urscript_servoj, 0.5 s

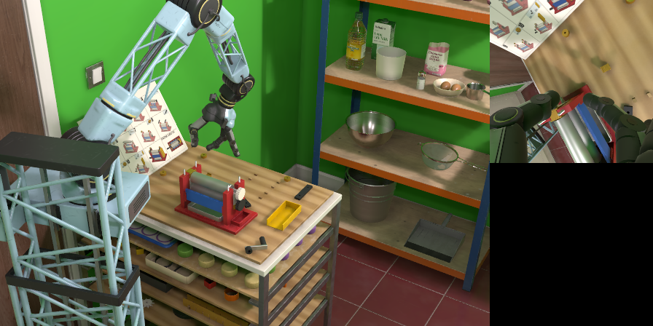R joints 43 39 24 110 11 49 26, 608 -132 209, -8 45 -89, 54 -74 -41, 35, tips 0 -30 176, 30 124 157, 0 28 178, -30 123 158. Torso joints 684. Base. Camera -1330 -820 1347, 83 23 -51, 27 -96 0
servoj([0.7450, 0.6868, 0.4143, 1.9141, 0.1836, 0.8484, 0.4607])
rq_move(197)
set_thumb([0.000, -0.030, 0.176])
set_index([0.030, 0.124, 0.157])
set_middle([0.000, 0.028, 0.178])
set_ring([-0.030, 0.123, 0.158])
set_torso([0.684])
set_base([0.000, 0.000, 0.0000])

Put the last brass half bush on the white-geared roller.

servoj([1.0659, 0.9008, 0.7012, 1.9500, 0.2531, 0.5938, -0.2148])
rq_move(196)
set_index([0.030, 0.125, 0.157])
set_ring([-0.030, 0.125, 0.156])
set_base([0.000, 0.000, -0.0004])
